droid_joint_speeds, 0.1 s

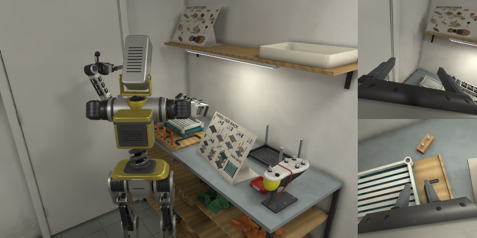R joints 68 24 -69 59 37 -88 88, 624 -275 140, 27 -41 -87, -83 -56 0, 36. L joints 63 -2 20 124 31 -109 -18, 491 220 575, 90 -43 -7, -43 -90 -7, 110. Torso joints 481. Base. Camera -1224 -275 914, 92 5 -38, 4 -100 -3

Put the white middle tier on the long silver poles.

[0.00, -0.25, -0.14, -0.40, -0.05, 0.22, 0.00, 0.67, -0.01, 0.00, 0.00, 0.00, 0.00, 0.01, -0.01, 0.00, 0.003, 0.000, 0.000, 0.00]
